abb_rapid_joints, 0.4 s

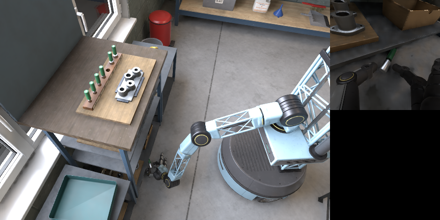R joints 0 107 21 59 57 -63 57, 831 -28 26, 51 -64 -57, -74 -66 8, 39, tips 0 -32 176, 30 125 157, 0 30 178, -30 125 157. Torso joints 137. Base. Camera 799 678 1771, -5 -58 -81, -100 6 2
MoveAbsJ [0.2,106.6,21.4,59.2,56.6,-62.9,57.4], vmax, fine, tool0;
g_MoveTo 39.2;
Set_thumb [0.0,-32.3,175.5];
Set_index [30.3,124.8,157.0];
Set_middle [0.0,30.2,178.1];
Set_ring [-30.3,124.7,156.7];
Set_torso [136.6];
Set_base [0.0,0.0,0.0];

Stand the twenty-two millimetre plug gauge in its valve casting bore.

MoveAbsJ [0.8,106.7,21.1,58.8,56.2,-62.2,57.3], vmax, fine, tool0;
g_MoveTo 38.5;
Set_thumb [0.0,-31.2,175.5];
Set_index [30.3,124.7,157.1];
Set_middle [0.0,28.7,178.1];
Set_ring [-30.3,124.9,156.3];
Set_base [0.2,0.0,0.0];
